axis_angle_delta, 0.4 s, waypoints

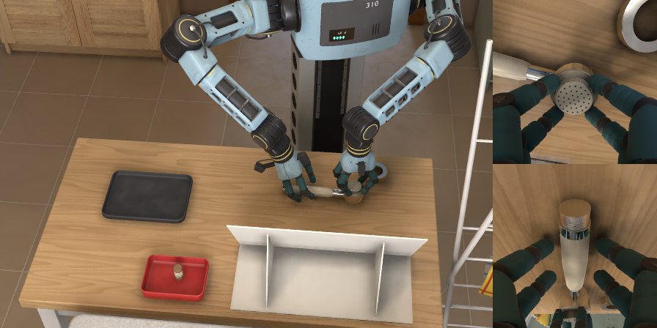R 423 -219 23, 14 40 -91, -95 32 0, 39, tips 19 -27 131, 19 28 131, -19 28 131, -19 -28 131. L 468 -99 50, 0 0 -100, 7 100 0, 25, tips 19 20 131, 19 -21 131, -19 -19 131, -19 18 131. Base. Camera 1709 -601 1562, -67 12 -73, 21 98 -3

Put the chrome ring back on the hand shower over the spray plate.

right position: 0.0 0.0 0.0; rotation: -0.59 0.07 -0.80 0.5; gripper: 0.0; thumb: 0.0 2.0 -0.5; index: 0.0 -2.9 -0.9; middle: 0.0 -2.8 -0.9; ring: 0.0 2.8 -0.9
left position: 0.0 0.0 0.0; rotation: -0.42 -0.85 0.33 0.4; gripper: 6.3; thumb: -0.1 1.9 0.0; index: 0.0 -1.9 0.0; middle: 0.0 -2.0 0.0; ring: 0.0 2.1 0.0
base: 0.0 0.0 0.0
